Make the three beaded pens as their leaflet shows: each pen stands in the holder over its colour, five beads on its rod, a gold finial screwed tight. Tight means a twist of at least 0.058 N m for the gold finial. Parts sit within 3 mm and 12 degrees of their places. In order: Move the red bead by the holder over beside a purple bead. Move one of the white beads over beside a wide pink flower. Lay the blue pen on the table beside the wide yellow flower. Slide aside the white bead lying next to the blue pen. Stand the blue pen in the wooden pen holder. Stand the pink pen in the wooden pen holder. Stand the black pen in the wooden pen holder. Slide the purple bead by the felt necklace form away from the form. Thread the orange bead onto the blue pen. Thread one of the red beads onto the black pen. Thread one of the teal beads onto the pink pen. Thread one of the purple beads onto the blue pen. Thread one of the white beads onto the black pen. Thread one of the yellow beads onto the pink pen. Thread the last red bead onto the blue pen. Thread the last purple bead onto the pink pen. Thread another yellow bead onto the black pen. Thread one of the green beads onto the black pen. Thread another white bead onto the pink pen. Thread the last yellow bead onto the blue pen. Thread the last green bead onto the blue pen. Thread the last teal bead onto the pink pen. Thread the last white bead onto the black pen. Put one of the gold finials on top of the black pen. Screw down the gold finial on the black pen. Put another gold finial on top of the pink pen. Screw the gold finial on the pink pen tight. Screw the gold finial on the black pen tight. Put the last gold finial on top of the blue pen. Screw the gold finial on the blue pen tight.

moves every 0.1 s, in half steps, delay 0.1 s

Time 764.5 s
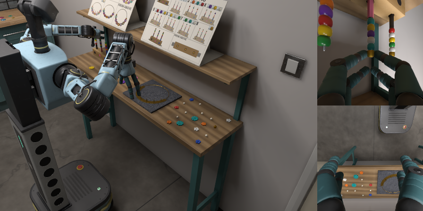C536 R463659503500600500433500574111t519434631i519566631m481566631r481434631e443632434 L393684722519547586402500521010t518514630i519488631m481493629r481507629e312649647

L492500495500580500500
L490500497500584500500i500514495
L492500499500578500500
L494498503500570498500
L495496506500564496500
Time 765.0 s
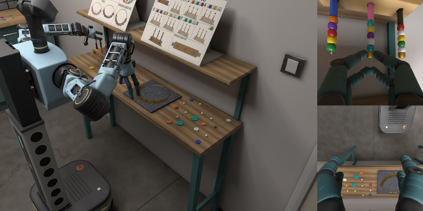C536 R463659503500600500433500574111t519434631i519566631m481566631r481434631e443632434 L393685721559549564426500568008t518512630i519488631m481494628r481506628e299648641

L493494507502558496500
L495494506502558496500
L499494506502568496500
L504494504500584496500t500494498r500495498
L506492501501576494500t500497499i500507497m500502499r500498499
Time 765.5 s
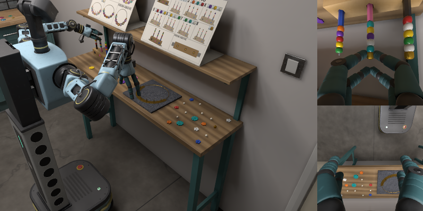C536 R463659503500600500433500574111t519434631i519566631m481566631r481434631e443632434 L393685722580550533462500592008t518512630i519488632m481494628r481506628e305650644

L506492497503550492500t500501500i500499500m500499500r500501500
L502492496503524494500t500502500i500497500m500498500r500502500
Lt500504500i500496500m500496500r500504500
L498494496t500507500i500491499m500491501r500509501
Li500493499m500490502r500510502
